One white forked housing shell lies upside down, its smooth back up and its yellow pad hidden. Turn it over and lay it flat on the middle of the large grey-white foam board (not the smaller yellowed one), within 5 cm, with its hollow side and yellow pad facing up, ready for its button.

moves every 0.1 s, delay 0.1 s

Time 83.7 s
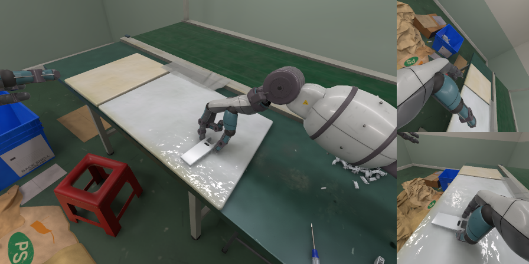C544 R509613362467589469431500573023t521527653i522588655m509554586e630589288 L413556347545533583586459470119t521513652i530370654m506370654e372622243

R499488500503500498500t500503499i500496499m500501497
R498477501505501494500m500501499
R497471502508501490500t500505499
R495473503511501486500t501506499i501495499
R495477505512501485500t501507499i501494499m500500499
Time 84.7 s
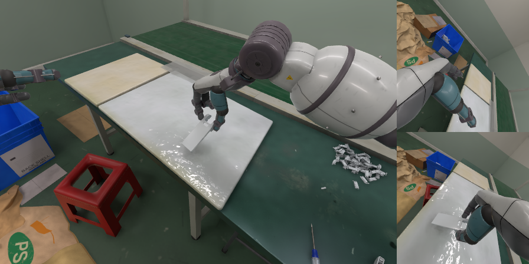C544 R507596367501600498434502575024t522527653i522588655m509555580e624574302 L413556347545533583586459470119t521513652i530370654m506370654e372622243

R493489511513501484500t500509498
R492491512513501484500
R492492513513501484500
R492494514513501484500
R492496514513501484500e480471518
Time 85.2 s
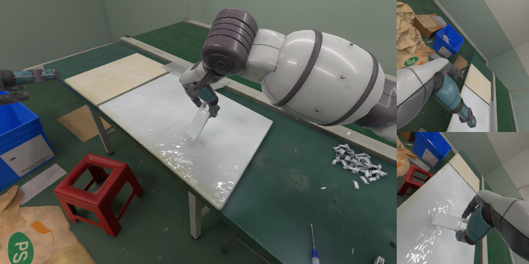C544 R505590374528594520436503577024t521527653i522588654m509556579e613566312 L413556347545533583586459470119t521513652i530370654m506370654e372622243

R492498515513501484500e480457519
R492498516513501484500e480452518
R492500517512501484500e476454517
R492501517512501484500e474454515
R492502518513501485500e469455514
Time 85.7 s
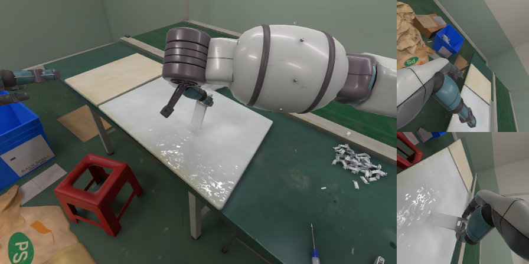C544 R502588383553575539439503579024t521527653i522588654m509556579e602546321 L413556348545533583586459470119t521513652i530370654m506370654e372622243

R492503518513500485500e466456512
R493505518512500485500e463459510
R493506519512501484500e458460509
R493508518513501485500e451464508
R492510518513501485500e447467506
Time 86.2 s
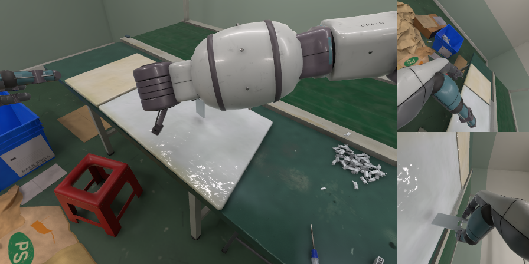C544 R500589392570550551440502580024t521527653i522588654m509556579e583525327 L413557348545533583586459470119t521513652i530370654m506370654e372623243

R493509519512501485500e447475504
R495508515509501487500e458489503
R496507511507500491500
hold
R499502502501500499500
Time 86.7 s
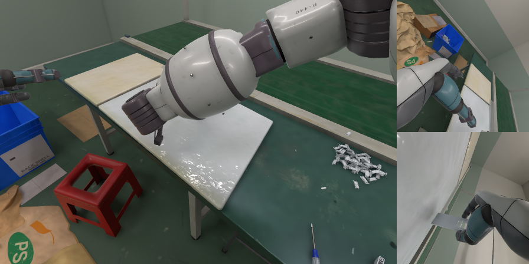C544 R497591402580518557442499582024t521527653i522588654m509556579e561515329 L413556347545533583586459470119t521513652i530370654m506370654e373622243

hold
hold
hold
hold
R501501500
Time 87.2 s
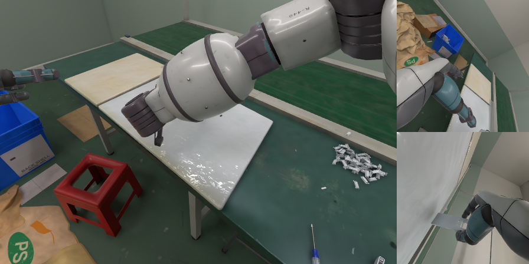C544 R497591402580517557442499582024t521527653i522588654m509556579e560515329 L413556347545533583586459470119t521513652i530370654m506370654e372622243

hold
hold
R499501499
R495504496
R489507492499500501500
R484510489497500504500t502509499
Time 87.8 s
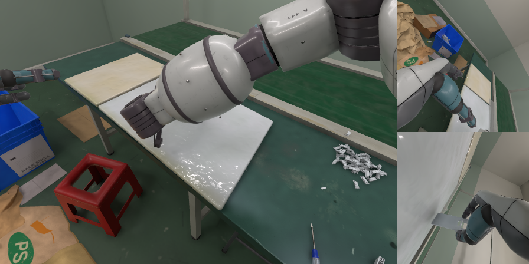C544 R496592401580517557442499582024t521527653i522588654m509556579e559516329 L413556347545533583586459470119t521513652i530370654m506370654e372622243

R481512487494500508500
R482513487491500512500
R486512490490500514500
R489512492489500515500
R491513493489500515500
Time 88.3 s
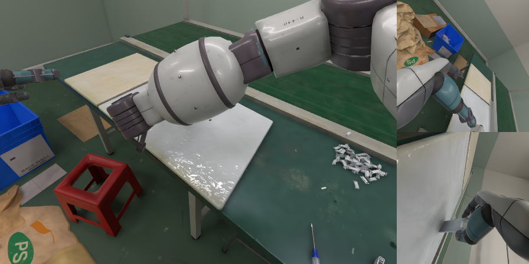C544 R487599395576538553442500582024t522527653i522588654m509556579e559520330 L413556347545533583586459470119t521513652i530370654m506370654e372622243

R491515494489499515500
R492518495490499515500
R493520495492500511500
R495520496495500507500
R495517497
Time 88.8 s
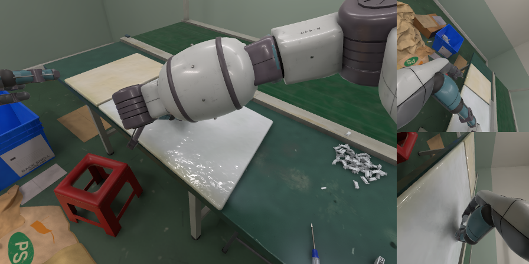C544 R482609392564562545442500582024t522527653i522588654m509556579e567526330 L413556347545533583586459470119t521513652i530370654m506370654e372622243

R498512498
R499507499
hold
hold
hold
R500500500499500501500t500505499i500496499
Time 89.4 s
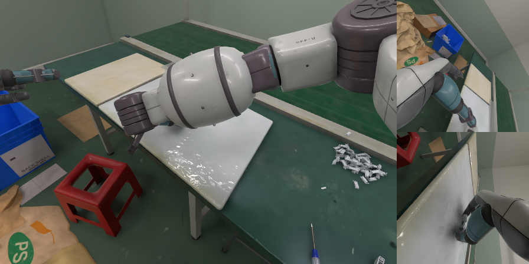C544 R481614391563564545442500581024t521527653i522588654m509556579e566530330 L413556347545533583586459470119t521513652i530370654m506370654e372622243

R500500500498500502500t501500500i500499500
R501500501498500503500t500499500i500501500
R501499501498500503500t500499500
R501499501498500504500t500499500i500501500
R501496501498500504500t500499500i500501500
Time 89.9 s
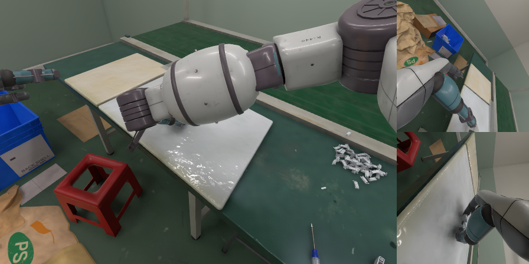C544 R481613391560567543442500581027t521525653i522589654m509556579e568530330 L413556347545533583586459470119t521513652i530370654m506370654e372622243

R501488499t500495500i499505500m500500501
R501478497499500502500t500492500i499508500m500499506
R503467493496500505500t501490500i500511500m500498509e521485495
R508459488493500509500i500508500m500498509e532482492
R512457482492500511500t500496500m500500507e537482490
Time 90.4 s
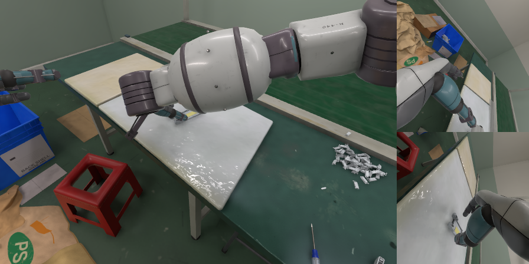C544 R482604389555574539442500581040t521516653i521600655m509554586e574527329 L413557348545533583586458470119t521513652i530370654m506370654e373623243

R514462476492500511500
R514466472492500511500m500500503
R515469470492501510500
R514476472494501507500m500500501
R510484478495501505500
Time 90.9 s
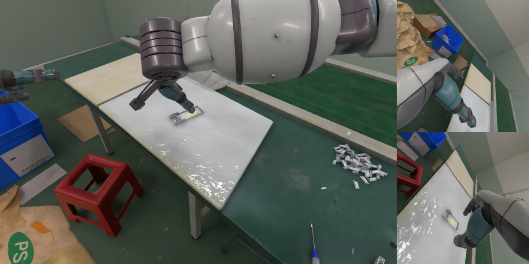C544 R488586375539587529442499581044t521514653i521602655m509554593e594519323 L413556347545533583586459470119t521513652i530370654m506370654e372622243

R505493488
R502498496498500501500
hold
hold
hold
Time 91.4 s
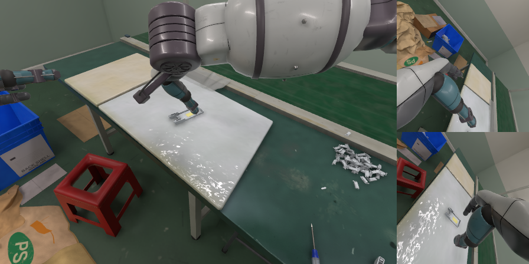C544 R490583370536589526442500581044t521514653i521602655m509554593e600517321 L413557347545533583586459470119t521513652i530370654m506370654e372622243

hold
R499500501
hold
R499499500
hold
hold
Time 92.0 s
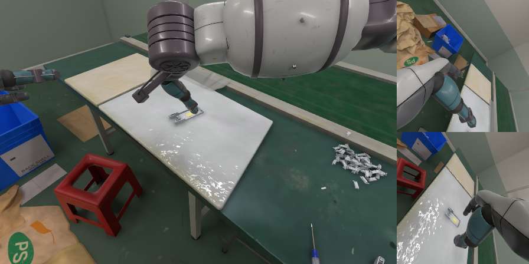C544 R490583371536589526442500581044t521514653i521602655m509554593e599517321 L413557347545533583586459470119t521513652i530370654m506370654e372622243

hold
hold
hold
hold
hold
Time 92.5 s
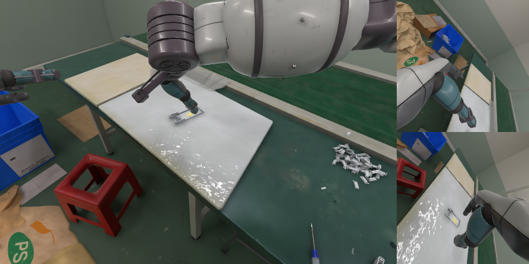C544 R490583371536589526442500581044t521514653i521602655m509554593e599517321 L413557347545533583586459470119t521513652i530370654m506370654e372622243

hold
hold
hold
hold
hold
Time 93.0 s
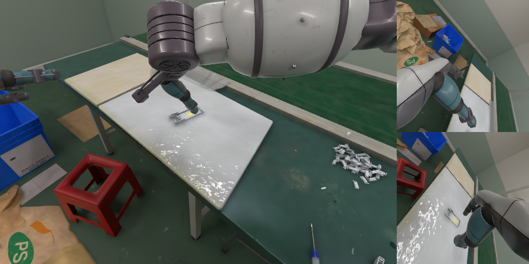C544 R490583371536589526442500581044t521514653i521602655m509554593e599517321 L413557347545533583586459470119t521513652i530370654m506370654e372622243

done
